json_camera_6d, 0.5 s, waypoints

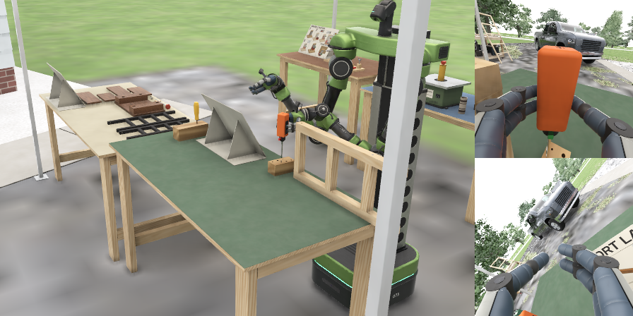R 82 -343 2536, -70 33 -63, -47 46 76, 12, tips 0 -15 146, 12 14 147, -12 14 147. L 214 -144 2410, -59 42 -69, -80 -24 55, 35, tips 0 27 144, 12 -26 146, -12 -26 146. Base. Camera 1815, 0 -92 -38
{"right": {"position": [0.082, -0.343, 2.536], "rotation": [-0.538, -0.827, 0.165, -0.470, 0.456, 0.755], "gripper": 0.012, "thumb": [0.000, -0.015, 0.146], "index": [0.012, 0.014, 0.147], "middle": [-0.012, 0.014, 0.147]}, "left": {"position": [0.214, -0.144, 2.410], "rotation": [-0.070, -0.875, -0.480, -0.803, -0.236, 0.548], "gripper": 0.035, "thumb": [0.000, 0.027, 0.144], "index": [0.012, -0.026, 0.146], "middle": [-0.012, -0.026, 0.146]}, "base": [0.000, 0.000, 0.000]}

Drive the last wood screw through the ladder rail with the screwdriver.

{"right": {"position": [0.082, -0.343, 2.535], "rotation": [-0.537, -0.827, 0.165, -0.471, 0.456, 0.755], "gripper": 0.014, "thumb": [0.000, -0.015, 0.146], "index": [0.012, 0.015, 0.147], "middle": [-0.012, 0.015, 0.147]}, "left": {"position": [0.213, -0.128, 2.417], "rotation": [-0.069, -0.875, -0.479, -0.803, -0.236, 0.547], "gripper": 0.020, "thumb": [0.000, -0.009, 0.127], "index": [0.012, 0.004, 0.134], "middle": [-0.012, 0.004, 0.134]}, "base": [0.000, 0.000, 0.000]}
